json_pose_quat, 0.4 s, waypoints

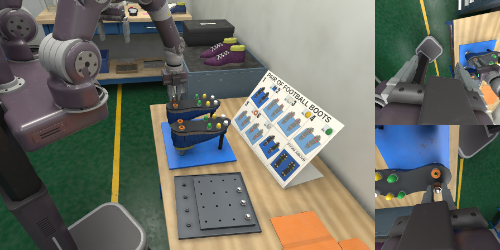R 464 -109 184, 0 1 -100, -86 51 0, 24. L 370 138 391, 0 0 -100, 57 -82 0, 94. Base. Camera -140 -749 724, 58 53 -62, 69 -72 3
{"right": {"position": [0.464, -0.109, 0.184], "rotation": [0.003, -0.495, 0.869, 0.002], "gripper": 0.024}, "left": {"position": [0.370, 0.138, 0.391], "rotation": [0.000, 0.954, 0.300, 0.000], "gripper": 0.094}, "base": [0.000, 0.000, 0.000]}

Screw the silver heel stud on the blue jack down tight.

{"right": {"position": [0.464, -0.109, 0.186], "rotation": [0.003, -0.816, 0.578, 0.001]}, "left": {"rotation": [-0.003, 0.955, 0.296, 0.000]}}
